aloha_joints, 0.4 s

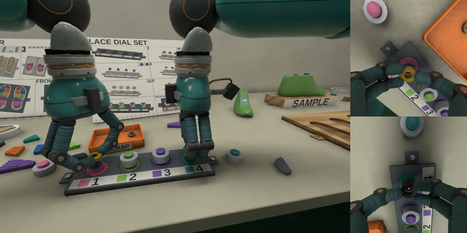R joints 80 50 -67 106 80 -90 -102, 438 -120 879, 0 -1 -100, -100 9 0, 15, tips 0 -18 129, 12 15 131, -12 14 130. L joints 86 40 -71 97 -98 88 28, 453 58 880, -1 0 -100, 69 -72 -1, 14, tips 0 17 129, 12 -15 130, -12 -14 131. Torso joints 468. Base. Head -15 22. Camera 197 -24 1055, 90 -24 -37, -26 -97 0
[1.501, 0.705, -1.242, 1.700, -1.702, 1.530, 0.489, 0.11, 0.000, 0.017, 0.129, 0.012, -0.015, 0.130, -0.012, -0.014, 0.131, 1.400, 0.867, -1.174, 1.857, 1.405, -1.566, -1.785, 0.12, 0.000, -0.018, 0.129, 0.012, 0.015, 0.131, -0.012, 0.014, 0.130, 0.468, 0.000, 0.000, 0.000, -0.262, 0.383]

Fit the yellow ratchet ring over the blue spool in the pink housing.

[1.485, 0.698, -1.253, 1.693, -1.722, 1.513, 0.486, 0.00, 0.000, 0.013, 0.127, 0.012, -0.010, 0.128, -0.012, -0.010, 0.128, 1.384, 0.860, -1.185, 1.853, 1.384, -1.551, -1.787, 0.01, 0.000, -0.014, 0.128, 0.012, 0.012, 0.129, -0.012, 0.011, 0.129, 0.468, 0.000, 0.000, 0.000, -0.264, 0.383]
